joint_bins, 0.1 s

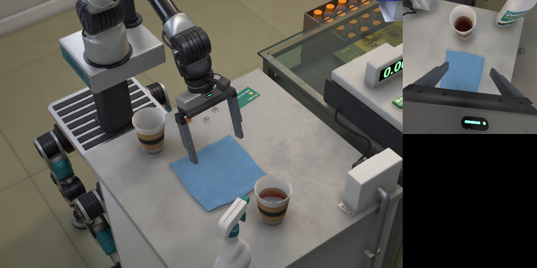R joints 0 29 -2 81 3 53 -4, 646 -9 1054, 29 1 -96, 3 -100 0, 128. Torso joints 174. Camera 1554 -587 2189, -60 36 -71, 56 83 -5

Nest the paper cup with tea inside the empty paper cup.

126 138 128 114 128 125 130 255 128
